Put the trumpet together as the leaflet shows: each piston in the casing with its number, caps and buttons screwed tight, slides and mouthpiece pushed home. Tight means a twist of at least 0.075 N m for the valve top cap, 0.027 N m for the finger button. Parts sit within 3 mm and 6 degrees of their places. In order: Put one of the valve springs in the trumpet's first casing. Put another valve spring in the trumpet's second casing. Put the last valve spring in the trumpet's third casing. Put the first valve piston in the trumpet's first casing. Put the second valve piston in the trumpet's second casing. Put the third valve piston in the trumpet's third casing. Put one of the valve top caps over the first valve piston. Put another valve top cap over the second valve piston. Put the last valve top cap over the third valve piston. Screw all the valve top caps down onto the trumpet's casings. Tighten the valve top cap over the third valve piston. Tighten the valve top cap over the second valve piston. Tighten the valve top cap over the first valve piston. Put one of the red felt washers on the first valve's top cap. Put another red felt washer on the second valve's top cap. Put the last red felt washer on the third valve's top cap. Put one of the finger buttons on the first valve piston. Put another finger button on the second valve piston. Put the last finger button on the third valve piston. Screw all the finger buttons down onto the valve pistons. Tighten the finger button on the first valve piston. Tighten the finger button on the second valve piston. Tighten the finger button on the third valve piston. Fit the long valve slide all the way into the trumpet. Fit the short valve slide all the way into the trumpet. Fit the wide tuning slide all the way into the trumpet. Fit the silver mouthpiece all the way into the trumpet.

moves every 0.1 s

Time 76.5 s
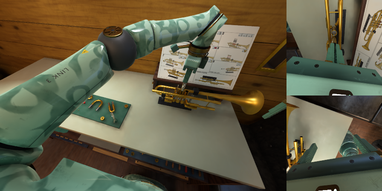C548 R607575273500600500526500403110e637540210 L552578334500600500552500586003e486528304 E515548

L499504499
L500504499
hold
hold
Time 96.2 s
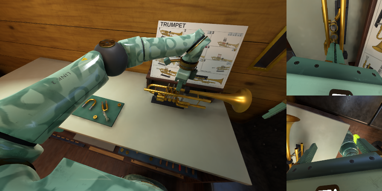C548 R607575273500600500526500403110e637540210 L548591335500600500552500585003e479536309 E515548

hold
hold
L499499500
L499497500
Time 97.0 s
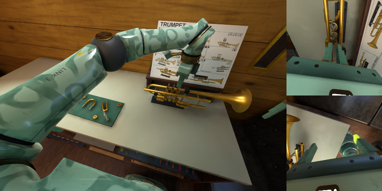C548 R607575273500600500526500403110e637540210 L547582335500600500551500586013e478530309 E515548

L470481500500496500500e467493514
L451506501500496500500e443507522
L440521503499497500500e435514521
L439524502499497500500
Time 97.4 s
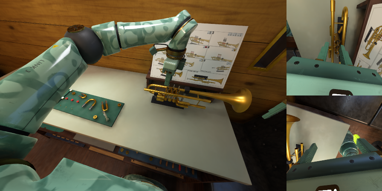C548 R607575273500600500526500403110e638540210 L529581336501600501547499588032e458530316 E515548

L440524500499496500500
L440523500499496501500
L438524501499496501500
L439524502499496500500
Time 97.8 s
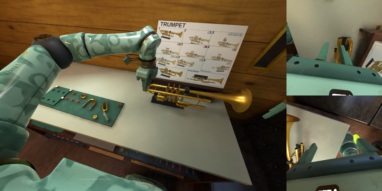C548 R607574273500600500526500403110e637540210 L503591337501600501542499591032e432536318 E515548

L439525501499496501500
L440524501500496501500
L441524501500496500500
L444527501499497500500
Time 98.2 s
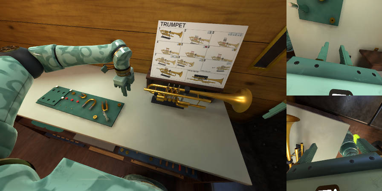C548 R607574273500600500526500403110e637540210 L478601338501600501536498593032e409541311 E515548

L458536500499497501500
L475542500500497501500
L489540500
L497531500500499500500
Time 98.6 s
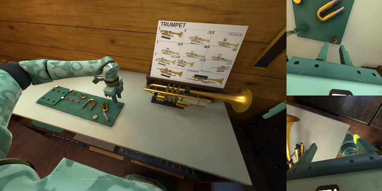C548 R607574273500600500526500403110e637540210 L465618339501600500533499595032e401548306 E515548

L500517500
hold
hold
hold
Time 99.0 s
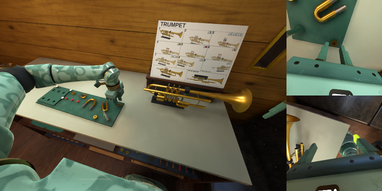C548 R607574273500600500526500403110e637540210 L465622339501600500532499595032e401551306 E515548

L500505499
L500511499
L500511500
L500508500
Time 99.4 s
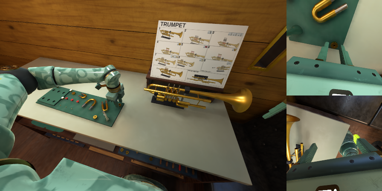C548 R607574273500600500526500403110e637540210 L465626339501600500532499595032e402552306 E515548

L500508500
L499507500
L499504500
L500501500501500500481
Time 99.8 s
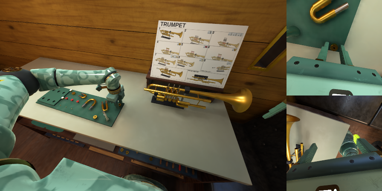C548 R607574273500600500526500403110e637540210 L465629339501600500532499595027e402554306 E515548

hold
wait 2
L500498499
L500489499500500500490
L500479499
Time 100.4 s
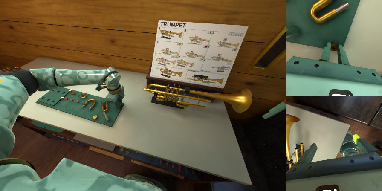C548 R607574273500600500526500403110e637540210 L465627339501600501532499595021e402553306 E515548

L500467500
L503459500499499500500
L514456499
L527459499
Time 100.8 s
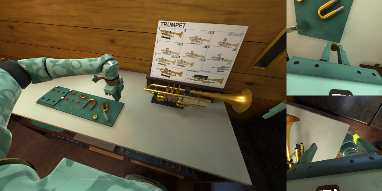C548 R607574273500600500526500403110e638540210 L468611339501600501531499595021e402546307 E515548

L542465500500499501500
L551473500
L556476500500499500500
L556477500e549493515
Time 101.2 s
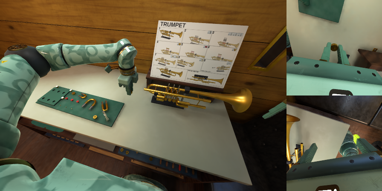C548 R607574273500600500526500403110e637540210 L488598338500600500530500595021e419540315 E515548

L555477500e550493511
L555477499501499500500
L556477499
L555478500500499499500
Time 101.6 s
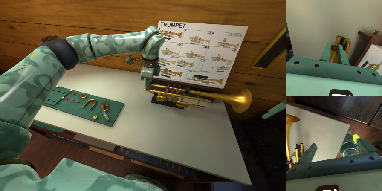C548 R607575273500600500526500403110e637540210 L512589338499600500529500596021e442535318 E515548

L554477501
L551479500501499499500
L537489500
L522499500
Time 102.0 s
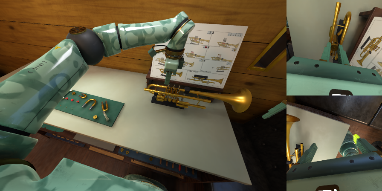C548 R607575273500600500526500403110e637540210 L532581338500600500528500596021e463530315 E515548

L509502501
hold
hold
hold
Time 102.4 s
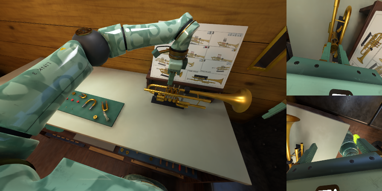C548 R607575273500600500526500403110e637540210 L535582338501600500528499596021e466531314 E515548

L499501501
L498501502
L499502502
L499502501
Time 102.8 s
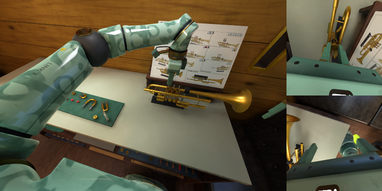C548 R607575273500600500526500403110e637540210 L535582339501600500528500596021e466531314 E515548

L500503499
L500504499
L500505500
L499504500
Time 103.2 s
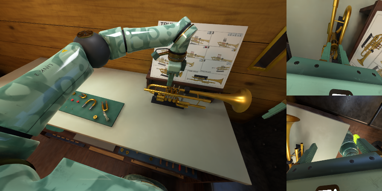C548 R607575273500600500526500403110e637540210 L535584339500600500528500596021e466532315 E515548

hold
hold
hold
L500508500
L500516500
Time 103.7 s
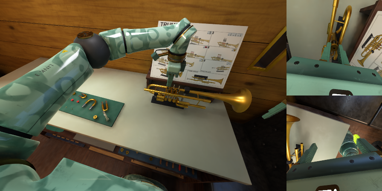C548 R607575273500600500526500403110e637540210 L535586339501600500528499596021e466533315 E515548

L500517499
L500513499
hold
L499501500500500500510
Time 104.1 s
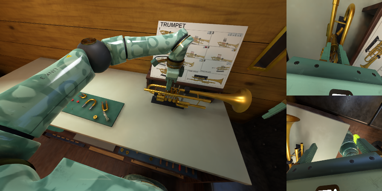C548 R607575273500600500526500403110e637540210 L535592339501600500528499596021e466537315 E515548

L500500500500500500509
hold
hold
L499498499
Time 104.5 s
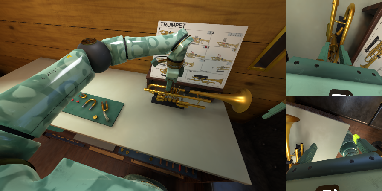C548 R607575273500600500526500403110e637540210 L535592339501600500528500596030e466537315 E515548

L499488499
L495479499
L476486495500500500503e473496507
L455502489500501500500
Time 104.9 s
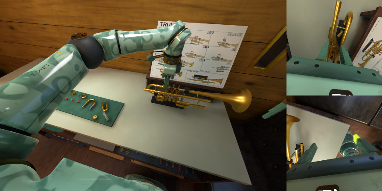C548 R607575273500600500526500403110e637540210 L531586338500600501528499596033e460534316 E515548

L441512487
L437515486
L438516485
L439516485499501501500
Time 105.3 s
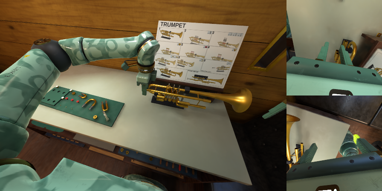C548 R607575273500600500526500403110e637540210 L502593332501600501529498596033e433538318 E515548

L438517486
L437517486
L437517485499501501500
L437517485
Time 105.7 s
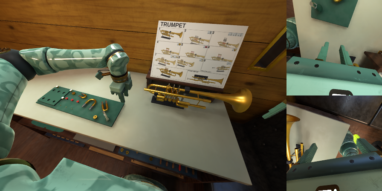C548 R607575273500600500526500403110e637540210 L476600326501600501530498595033e407541310 E515548

L438517485
L438517485
L437517486499501500500
L439517486
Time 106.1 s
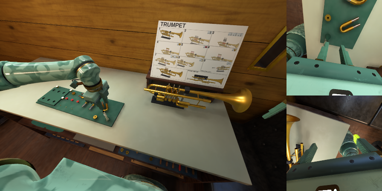C548 R607575273500600500526500403110e637540210 L449607321501600501531499595033e385543293 E515548

L446523487
L456529490500500501500
L474531494
L490528498
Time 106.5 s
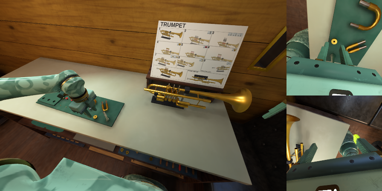C548 R607574273500600500526500403110e638540210 L434619318501600501531499595033e374545279 E515548

L499517500
hold
hold
hold
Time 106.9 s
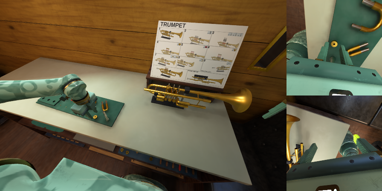C548 R607575273500600500526500403110e637540210 L434622318501600501531499595033e375546279 E515548

L501505499500501500500
L501511499
L501511500
L500508500
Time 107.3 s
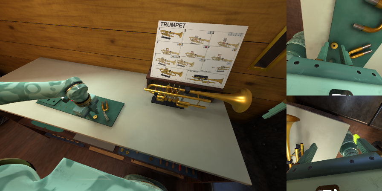C548 R607575273500600500526500403110e637540210 L434626318501600501532499595033e375547280 E515548

L500507500
L500507500
hold
L500501499500500500481
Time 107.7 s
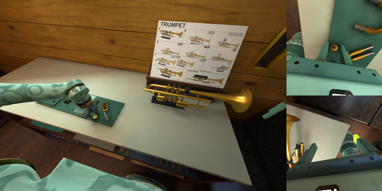C548 R607575273500600500526500403110e637540210 L434629318501600501532499595033e376548281 E515548

hold
hold
hold
L500498500
L500489500
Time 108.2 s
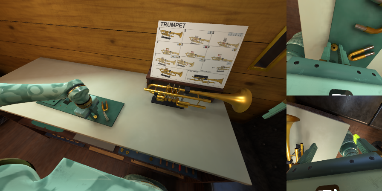C548 R607575273500600500526500403110e637540210 L434629318501600500532499595021e376548281 E515548

L500477500501500500490
L501463500
L506455500499499500500
L521457503
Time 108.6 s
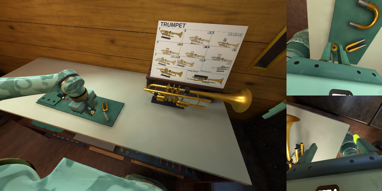C548 R607574273500600500526500403110e638540210 L435614318501600502532498595021e374544279 E515548

L538464507
L551473510
L558480511500499500500
L561483511e546495546
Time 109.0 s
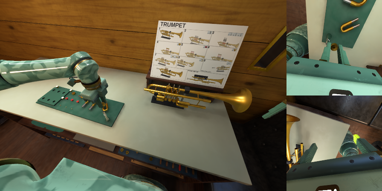C548 R607575273500600500526500403110e637540210 L455602321500600500531500595021e387543295 E515548

L561484511
L562484511
L562483512
L561483512501499499500
